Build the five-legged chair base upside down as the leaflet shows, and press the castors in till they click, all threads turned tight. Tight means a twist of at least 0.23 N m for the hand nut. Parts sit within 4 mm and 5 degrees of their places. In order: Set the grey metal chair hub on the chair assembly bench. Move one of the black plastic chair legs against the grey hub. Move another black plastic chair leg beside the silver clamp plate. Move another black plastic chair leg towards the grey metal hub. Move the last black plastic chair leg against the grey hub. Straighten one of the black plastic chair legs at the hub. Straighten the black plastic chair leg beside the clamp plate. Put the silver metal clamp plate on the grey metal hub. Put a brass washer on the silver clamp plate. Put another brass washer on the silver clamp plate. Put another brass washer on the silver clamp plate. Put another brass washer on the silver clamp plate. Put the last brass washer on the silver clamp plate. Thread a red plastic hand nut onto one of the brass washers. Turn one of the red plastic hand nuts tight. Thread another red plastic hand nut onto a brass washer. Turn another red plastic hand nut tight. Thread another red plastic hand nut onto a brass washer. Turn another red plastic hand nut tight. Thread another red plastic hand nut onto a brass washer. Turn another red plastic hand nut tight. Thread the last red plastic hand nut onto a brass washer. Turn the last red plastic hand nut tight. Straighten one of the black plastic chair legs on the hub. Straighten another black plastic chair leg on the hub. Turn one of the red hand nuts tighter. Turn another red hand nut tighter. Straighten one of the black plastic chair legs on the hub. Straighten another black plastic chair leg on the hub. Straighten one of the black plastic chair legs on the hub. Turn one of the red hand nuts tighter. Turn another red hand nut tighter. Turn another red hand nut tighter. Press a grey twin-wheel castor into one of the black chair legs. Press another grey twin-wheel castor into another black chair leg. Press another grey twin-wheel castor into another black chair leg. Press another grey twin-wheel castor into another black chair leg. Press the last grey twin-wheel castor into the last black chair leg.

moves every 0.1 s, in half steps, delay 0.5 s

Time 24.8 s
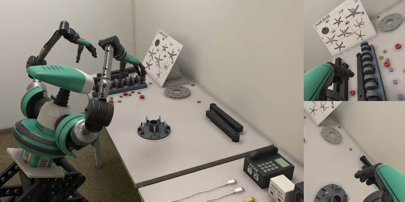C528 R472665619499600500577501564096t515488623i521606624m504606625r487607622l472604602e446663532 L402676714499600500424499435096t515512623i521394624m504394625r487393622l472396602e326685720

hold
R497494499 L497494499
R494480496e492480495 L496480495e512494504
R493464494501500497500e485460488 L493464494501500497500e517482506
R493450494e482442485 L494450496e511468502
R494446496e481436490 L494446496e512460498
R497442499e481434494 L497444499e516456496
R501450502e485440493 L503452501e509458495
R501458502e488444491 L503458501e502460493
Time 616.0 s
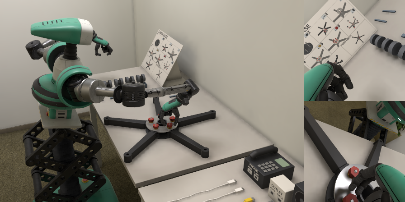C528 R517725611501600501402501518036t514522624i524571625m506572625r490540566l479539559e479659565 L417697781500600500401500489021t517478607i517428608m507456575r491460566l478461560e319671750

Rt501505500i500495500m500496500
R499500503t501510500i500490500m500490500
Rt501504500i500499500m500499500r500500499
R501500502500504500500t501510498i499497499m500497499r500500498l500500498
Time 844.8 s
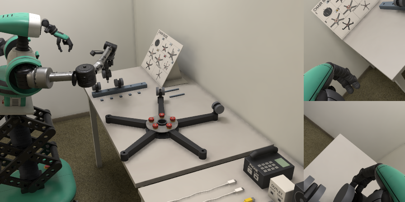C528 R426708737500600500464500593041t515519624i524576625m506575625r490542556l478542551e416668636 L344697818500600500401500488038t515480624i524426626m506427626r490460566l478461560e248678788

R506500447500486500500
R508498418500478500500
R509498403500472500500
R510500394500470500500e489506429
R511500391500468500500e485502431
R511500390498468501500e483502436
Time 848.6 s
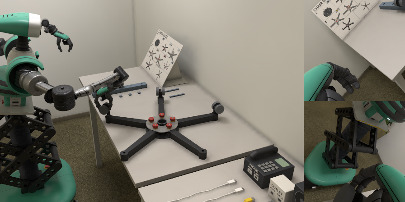C528 R432721648499600499405500532041t515519624i523576625m506575626r490543556l478542551e398674588 L345697818500600500401500488038t515480624i524426626m506427626r490460566l478461560e248678788

R498512501i498473493m498481493
R498514501m498482493
R498514501
R499520503
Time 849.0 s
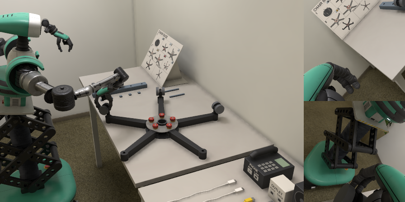C528 R432721648499600501405499532040t515520624i524576625m507575625r490543556l478542551e398674588 L345697818500600500401500488038t515480624i524426626m506427626r490460566l478461560e248678788

R501526502
R501530502
R500530500t506543482i498474493m497481493
hold
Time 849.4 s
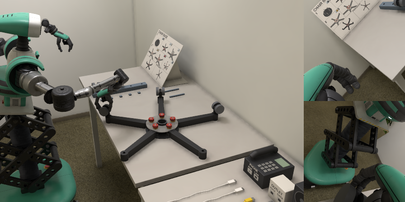C528 R432723648499600501405499532037t514521624i523576625m508570624r490543556l478542551e398675588 L345697818500600500401500488038t515480624i524426626m506427626r490460566l478461560e248678788

hold
hold
hold
R501516502
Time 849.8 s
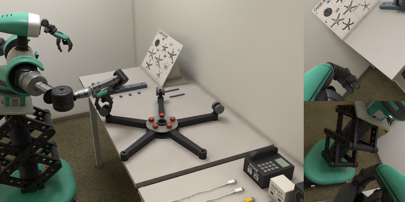C528 R432724648500600502405499532037t514521623i523576625m508570624r490543556l478542551e398675588 L344697818500600500401500488038t515480624i524426626m506427626r490460566l478461560e248677788

R501504502
R501498502
R501494502
R499492503
R499490503
hold
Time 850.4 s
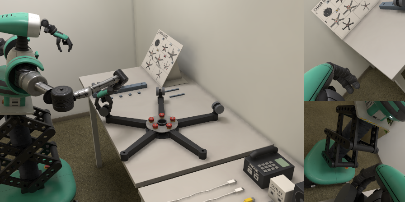C528 R432724648500600501405499531037t514521623i522576625m507570624r490543556l478542551e398675588 L344697818500600500401500488038t515480624i524426626m506427626r490460566l478461560e248678788

hold
hold
R498498505t503524494i500487498m499491497
R498502505t500501500i500500501m500499500
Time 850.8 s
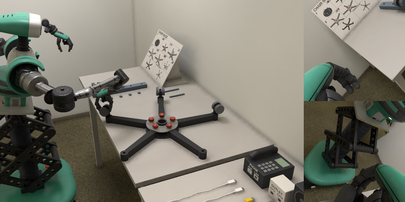C528 R432723648499600501405499531037t514520624i522575625m507569624r490543556l478542551e398675588 L345697818500600500401500488038t515480624i524426626m506427626r490460566l478461560e248678788

R499502503t500499500i500501500m500501500
Ri500502500m500502500
R501502502500500500500t500500499i500502499m500503500
R499502503t500499500i500503500m499504501
Rt501492500i500508500m499511501r500498503l501498502e499490498
R499498503t502486500i501513500m499520501r500497504l500499503
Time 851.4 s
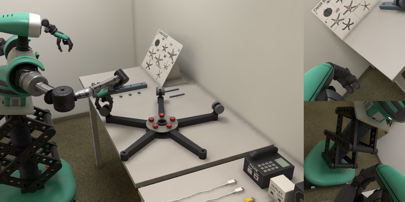C528 R432723648499600501405498531038t514519624i522576625m507569624r490543556l478542551e398675588 L345697818500600500401500488038t515480624i524426626m506427626r490460566l478461560e248678788

R501482502t501490500m499521500r500498506l500498506
R500464500t501496500i501504500m500508500
R500444500i501499500m500499500r500499503l500500503
R500434500497500499500i501497500r500500502l501500502
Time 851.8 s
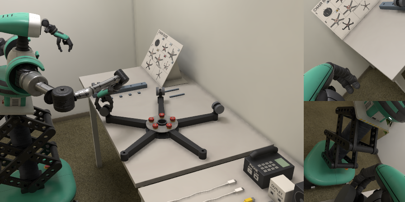C528 R432723648499600501405498531043t513517624i522578625m507570624r490543556l478542551e398675588 L345697818500600500401500488038t515480624i524426626m506427626r490460566l478461560e248678788

R500438500r500500502
R498450501497500499500m500499500r500500502
R500472500t500501500i500499500r500500502l500500501
R500490500
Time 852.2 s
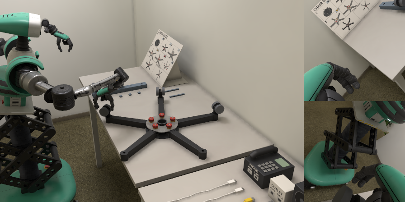C528 R432720648499600501405498531071t515505624i523591625m506592625r490540562l478539557e398673588 L344697819500600500401500488038t515480624i524426626m506427626r490460566l478461560e248678788

hold
hold
R491502527500510500500
R483504557500518500500
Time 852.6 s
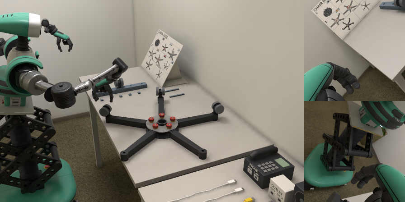C528 R432707648500600500405500531068t515506624i524588625m506588625r490540565l479539559e399671588 L344697818500600500401500488038t515480624i524426626m506427626r490460566l478461560e248678788

R476506586500526500500
R471508600502532499500e516502522
R467508608503536501500e518500525
R466508611503538501500e520502531
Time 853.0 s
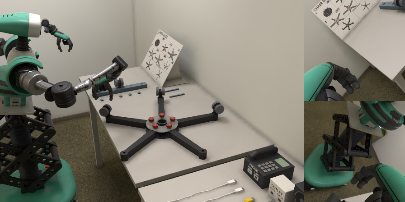C528 R432706649500600500405500532067t515506624i524587625m506588625r490540566l478539560e399670589 L345697818500600500401500488038t515480624i524426626m506427626r490460566l478461560e248678788

R467508612502538499500e521504535
R467508612502536499500e523506539
R469508612504536499500e522504543
R469506612504536500500e524502547
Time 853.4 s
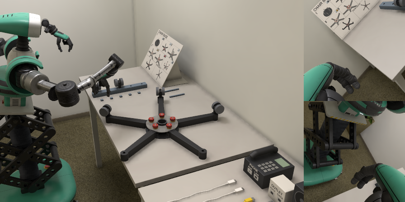C528 R427708667500600499414500550067t515506624i524587625m506588625r490540566l478539560e402671592 L345697818500600500401500488038t515480624i524426626m506427626r490460566l478461560e248678788

R467506612504536500500e524500553
R467508612502538499500e523498562
R468506610502536499500e520494565
R468506603504534499500e517492564
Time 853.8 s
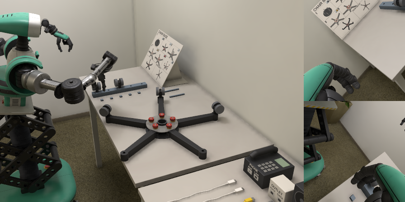C528 R420710691499600499430501571067t515506624i524587625m506588625r490540566l478539560e407672600 L344697818500600500401500488038t515480624i524426626m506427626r490460566l478461560e248677788

R473506584504528499500e514494555
R482504560504520499500e508494540
R492502531502510499500
R499498509502504499500
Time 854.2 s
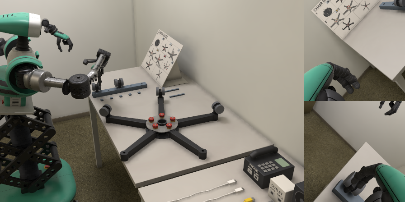C528 R414711714499600499451501587067t515506624i524587625m506588625r490540566l478539560e412672612 L345697818500600500401500488038t515480624i524426626m506427626r490460566l478461560e248678788

R500500500
hold
R500504500
R502522499
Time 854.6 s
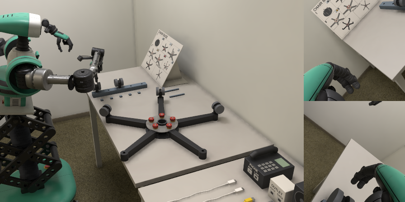C528 R410713729500600499466501594067t515506624i524587625m506588625r490540566l478539560e415670625 L344697819500600500401500488038t515480624i524426626m506427626r490460566l478461560e248678788

R502542499
R502548499
R500544500
R500538500
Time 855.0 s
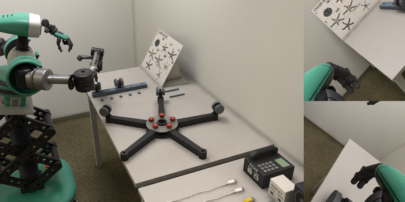C528 R409713731500600500468500595067t515506624i524587625m506588625r490540566l478539560e415670625 L344697818500600500401500488038t515480624i524426626m506427626r490460566l478461560e248678788

R500532500
R500518500
hold
hold
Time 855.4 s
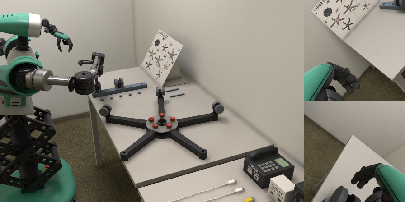C528 R410721731500600500468500595067t515506624i524587625m506588625r490540566l478539560e415673625 L345697818500600500401500488038t515480624i524426626m506427626r490460566l478461560e248678788

hold
Rt500506500i500494500m500495500
hold
Rt500506500i500495500m500495500
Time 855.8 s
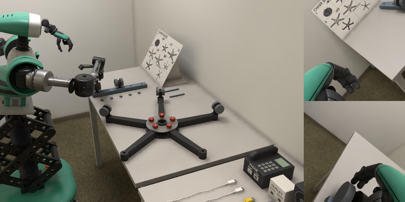C528 R410727731500600500468500595067t515506624i524587625m506588625r490540566l478539560e415676625 L344697818500600500401500488038t515480624i524426626m506427626r490460566l478461560e248678788

Rt500505500i500495500m500495500
Rt500504500i500495500m500495500
Rt500504500i500495500m500495500
Rt500504500i500499500m500495500
Ri500501500m500495500
Rt499503500m500501500
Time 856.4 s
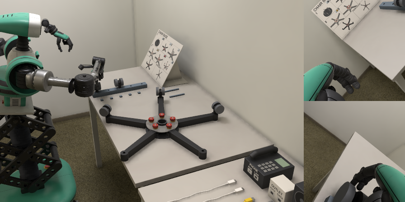C528 R410727731500600500468500595056t515512624i524582625m506583625r490540566l478539560e415676625 L344697818500600500401500488038t515480624i524426626m506427626r490460566l478461560e248678788

Rt500502500i500498500m500498499
Rt500510499i499493500m500494499r500501498l501500498
Rt501517497i499490499m500490498r500500497
Rt501518496i499490498m500490497r500500497l501500497
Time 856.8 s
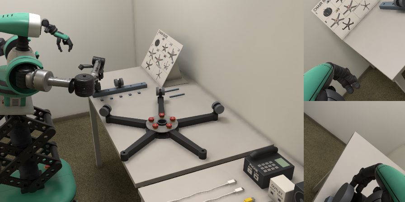C528 R410727731500600500468500595046t516517624i524577625m506577625r490540566l478539560e415676625 L344697818500600500401500488038t515480624i524426626m506427626r490460566l478461560e248678788

Rt501520496i499489498m500488497r500500497
Rr500500497l501500498
Rr500500497l500500498
Rr500500497l500500498
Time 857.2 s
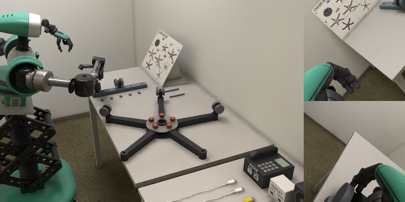C528 R410727731500600500468500595043t515519624i524577626m506576625r490540565l479539559e415676625 L344697818500600500401500488038t515480624i524426626m506427626r490460566l478461560e248678788

hold
Rr500501497l500501498
hold
R500494500
R500484500r500501499l500501498e500486500
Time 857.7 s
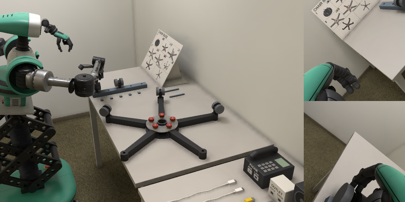C528 R410727731500600500468500595042t515519624i523576625m507575625r490540561l479540555e415676625 L344697818500600500401500488038t515480624i524426626m506427626r490460566l478461560e248678788

R500474500
R500468500
R500460500m499489497r499501499
R500444500
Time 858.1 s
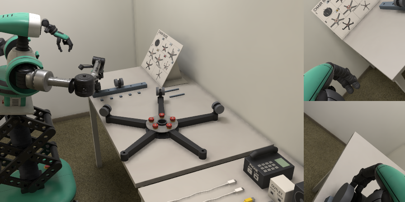C528 R410727731500600500468500595042t515519624i523576625m507575625r490541557l478540553e415676625 L344697818500600500401500488038t515480624i524426626m506427626r490460566l478461560e248678788

R499438498
R499440498
R499458498
R499480498
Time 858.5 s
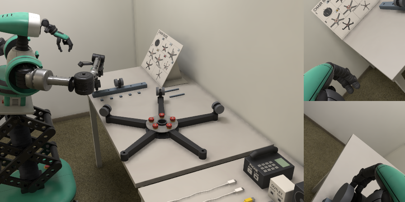C528 R410721731500600500468500595042t515519624i523576625m507575625r490541557l478541551e415674625 L344697818500600500401500488038t515480624i524426626m506427626r490460566l478461560e248677788

hold
hold
hold
R516498479500508500500e497492475
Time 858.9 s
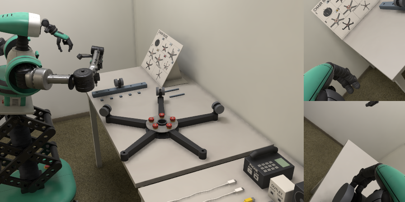C528 R410709731500600500468500595042t515519624i523576625m506575625r490542556l478541551e415670625 L344697818500600500401500488038t515480624i524426626m506427626r490460566l478461560e248677788

R535498455500516500500e492492450
R554498431500524500500e485496429
R564500419500530500500e477498419
R570500412500532500500e472500417
R569500411500532500500e467500423
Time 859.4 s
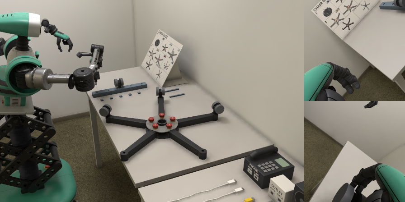C528 R410708730500600500468500595042t515519624i523576625m506575625r490542556l478541551e415669625 L345697818500600500401500488038t515480624i524426626m506427626r490460566l478461560e248677788

R571500410500532500500e465500428
R571498410500532500500e463498435
R569500411498532501500e464500443
R570498412498532501500e464498449
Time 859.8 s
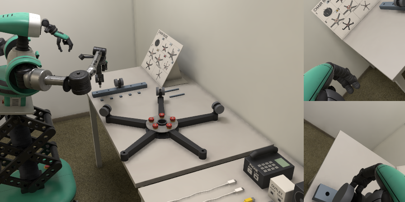C528 R418708720500600500481500598042t515519624i523576625m506575625r490542556l478541551e412668612 L345697818500600500401500488038t515480624i524426626m506427626r490460566l478461560e248677788

R572498412500532500500
R571498410499534498500
R569498409499536498500
R564498408500538500500
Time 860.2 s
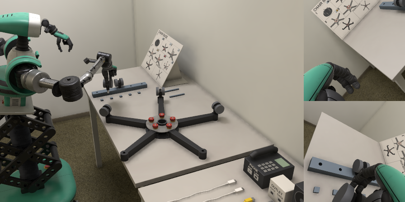C528 R434708698500600501508499600042t515519624i523576625m506575625r490542556l478541551e404668596 L344697818500600500401500488038t515480624i524426626m506427626r490460566l478461560e248678788

R561498405500544500500
R556500403499550498500
R550498398499558498500
R543498397500564500500
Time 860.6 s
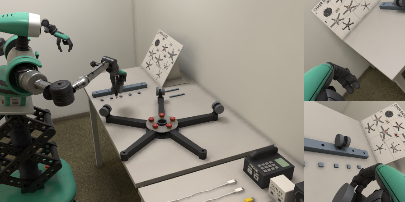C528 R447708682500600502528499596042t515519624i523576625m506575625r490542556l478541551e397668586 L344697818500600500401500488038t515480624i524426626m506427626r490460566l478461560e248677788

R531498399500570500500
R520498405499572498500
R512496410499574498500
R503498416500576500500
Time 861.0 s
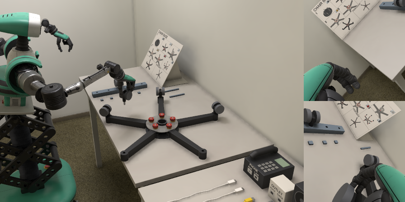C528 R462708659501600501560498580042t515519624i523576625m506575625r490542556l478541551e389668579 L345697818500600500401500488038t515480624i524426626m506427626r490460566l478461560e248677788

R497498422500576500500
R492498426499574498500
R490498427499574498500
R490500427500576500500
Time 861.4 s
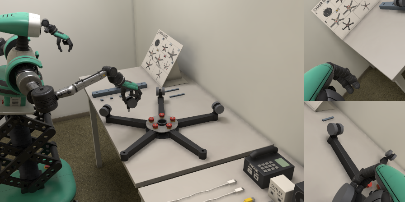C528 R469708637501600501591498542042t515519624i523576625m506575625r490542556l478541551e381668573 L345697818500600500401500488038t515480624i524426626m506427626r490460566l478461560e248677788

R490500427501576502500
R490500427498576501500
R490500427498574501500
R488500428500574500500
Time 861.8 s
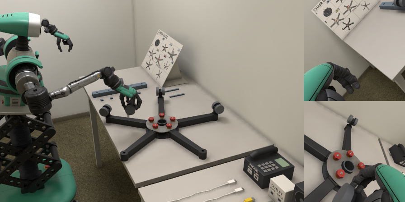C528 R469708620502600500599498489042t515519624i523576625m506575625r490542556l478541551e376667570 L345697818500600500401500488038t515480624i524426626m506427626r490460566l478461560e248677788

R490500427501576502500
R490500427501576502500
R490500427499574503500
R488500428499574503500e526496514
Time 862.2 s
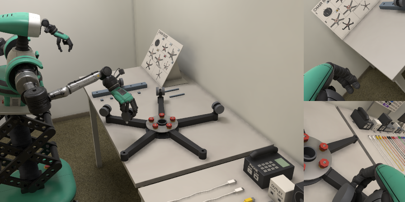C528 R466708604502600499578498438042t515519624i523576625m506575625r490542556l478541551e376667570 L345697818500600500401500488038t515480624i524426626m506427626r490460566l478461560e248677788

R490500433500570500500
R492498439500564500500
R492504443499558503500e525490516
R494504449499552503500e523474517
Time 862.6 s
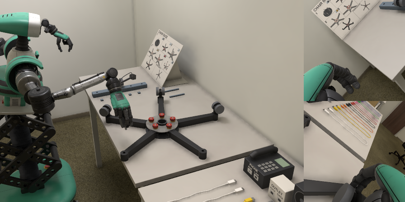C528 R464708590501600498541498409042t515519624i523576625m506575625r490542556l478541551e380668572 L344697818500600500401500488038t515480624i524426626m506427626r490460566l478461560e248677788

R497500450500550500500e524466519
R498508454500542500500e524474519
R502522459498534501500e525490523
R505522473498520501500
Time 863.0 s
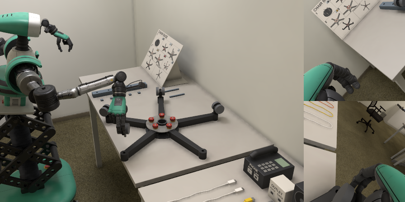C528 R462708574500600498484498401042t515519624i523576625m506575625r490542556l478541551e385667575 L344697818500600500401500488038t515480624i524426626m506427626r490460566l478461560e248677788

R505510490
hold
hold
R498498501
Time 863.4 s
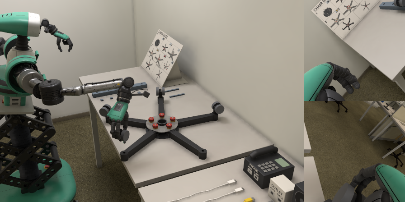C528 R461709563498600498450498413042t515519624i523576625m506575625r490542556l478541551e390662580 L344697818500600500401500488038t515480624i524426626m506427626r490460566l478461560e248677788

hold
R494510500502502499500
R487522500
R487526500
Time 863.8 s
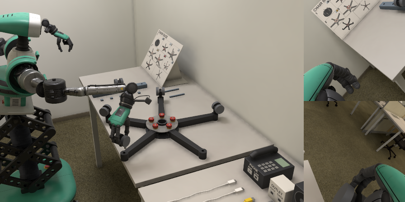C528 R461712560498600498443497418042t515519624i523576625m506575625r490542556l478541551e392662582 L345697818500600500401500488038t515480624i524426626m506427626r490460566l478461560e248677788

R494522500
R498518501
R500514500
R500512500
